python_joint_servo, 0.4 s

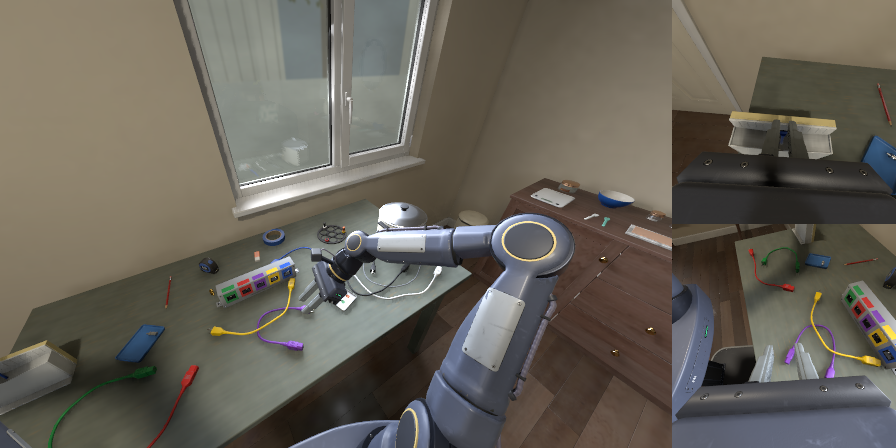R joints 37 30 50 110 3 46 -84, 421 -69 238, 0 70 -71, 100 0 0, 30. L joints 37 54 -42 50 81 47 95, 567 722 158, 74 17 -65, 22 -98 0, 11. Torso joints 523. Base. Camera 55 -28 772, 76 -27 -60, -33 -94 0
right.servo_j([0.642, 0.526, 0.866, 1.917, 0.049, 0.799, -1.468])
right.gripper.move(0.030)
left.servo_j([0.637, 0.942, -0.735, 0.870, 1.407, 0.825, 1.652])
left.gripper.move(0.011)
torso.move(0.523)
base.move(0.000, 0.000, 0.000)

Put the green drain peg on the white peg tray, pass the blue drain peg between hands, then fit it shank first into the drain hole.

left.servo_j([0.640, 0.948, -0.731, 0.869, 1.410, 0.821, 1.646])
left.gripper.move(0.000)
